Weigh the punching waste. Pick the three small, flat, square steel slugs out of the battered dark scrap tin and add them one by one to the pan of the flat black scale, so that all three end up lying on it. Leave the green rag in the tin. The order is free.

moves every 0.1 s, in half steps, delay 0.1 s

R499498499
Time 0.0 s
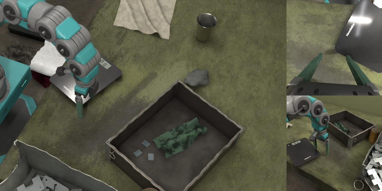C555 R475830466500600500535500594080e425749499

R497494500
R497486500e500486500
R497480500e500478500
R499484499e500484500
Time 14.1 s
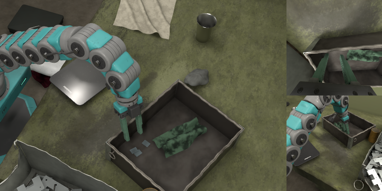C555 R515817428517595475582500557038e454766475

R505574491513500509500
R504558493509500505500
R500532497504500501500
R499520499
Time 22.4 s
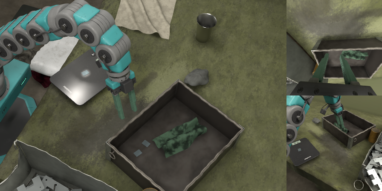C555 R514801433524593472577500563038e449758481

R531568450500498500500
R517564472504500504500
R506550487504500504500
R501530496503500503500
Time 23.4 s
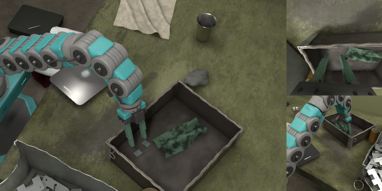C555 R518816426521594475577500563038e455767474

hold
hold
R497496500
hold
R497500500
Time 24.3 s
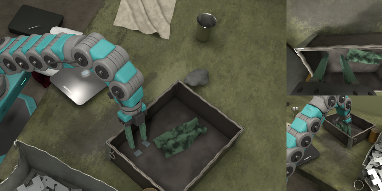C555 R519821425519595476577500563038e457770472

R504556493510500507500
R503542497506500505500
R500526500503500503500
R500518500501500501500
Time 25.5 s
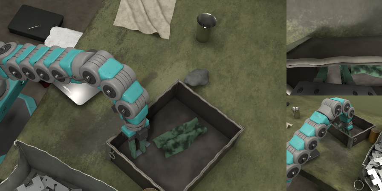C555 R520833424514598483577500564023e461777468

hold
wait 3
R499482499497500497500
R499462499494500495500
R495434503490500491500
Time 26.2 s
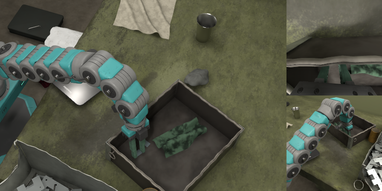C555 R520831424515597482577500564023e459775469

R493414507485500489500
R488398513487498488500
R481398521490498491500
R468412536494498495500
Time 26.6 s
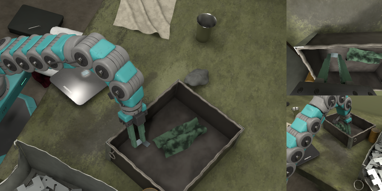C555 R518812426523594473576500565023e452763476

R456428555499498499500
R447454565503498503500
R444478568504498504500
R442494571506498505500
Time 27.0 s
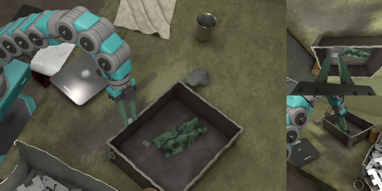C555 R509800438524593472575500566023e438749487

R435502579506498505500
R434512580506496505500
R432520582507496507500
R436526580507498507500
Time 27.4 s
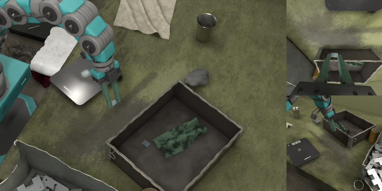C555 R495802455523594475574500567022e422741500

R435532579506498505500
R436536577506496505500
R439540574507496507500
R439544574507498507500
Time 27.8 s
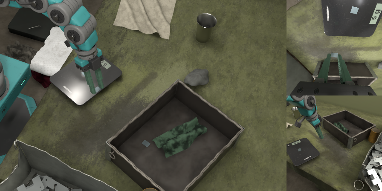C555 R481809472521596479572500569023e409738511

R440550573506498505500
R444552568506498505500
R449552559506498505500
R461546546504500504500
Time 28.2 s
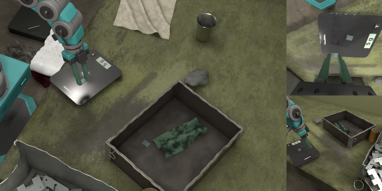C555 R467822488518597483571500570023e399740521

R472540531503500505500
R485526516
R493516507
R497508500
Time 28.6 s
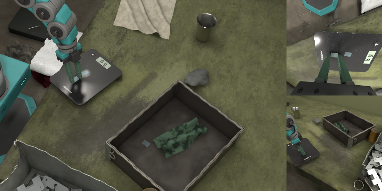C555 R463829493515598484571501570023e398741523

R499502499
R499500499
hold
R499500499500500500510
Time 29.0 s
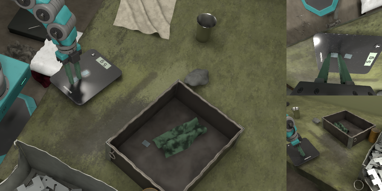C555 R463830493515598484571500570023e398741523

hold
hold
hold
R501500499
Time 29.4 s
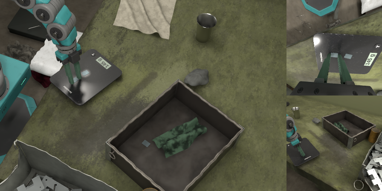C555 R463830493515598484571501570031e398741523

hold
hold
hold
hold
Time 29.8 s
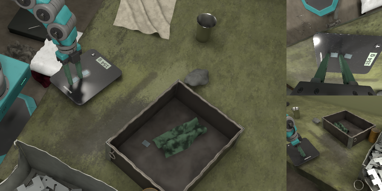C555 R463830493515598484571500570033e398741523

hold
hold
R500500497
hold
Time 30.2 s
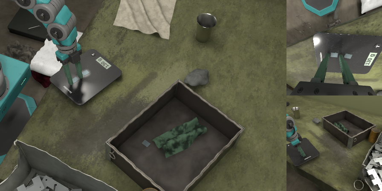C555 R463830493515598484571500570033e398741523

hold
R503484494
R509464487500500497500
R523444475498500496500
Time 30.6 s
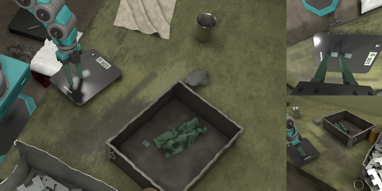C555 R464827492515598484571500570033e398740522

R539432462496498496500
R551428452494498495500
R558432442494498495500
R560436439494498495500
